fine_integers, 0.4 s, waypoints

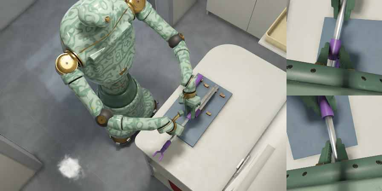R 608 -40 922, 17 45 -88, 98 5 21, 15. L 602 46 928, 41 -40 -82, -90 -5 -43, 25. Base. Camera 947 -492 2503, -35 26 -90, 74 67 -9
60775,-4034,92246,-19337,-21314,-6864,1451,60152,4604,92798,-20598,21520,-9343,2465,0,0,0

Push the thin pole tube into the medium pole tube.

60758,-4029,92243,-19341,-21302,-6845,33,60127,4673,92968,-20606,21523,-9338,3965,7,2,0
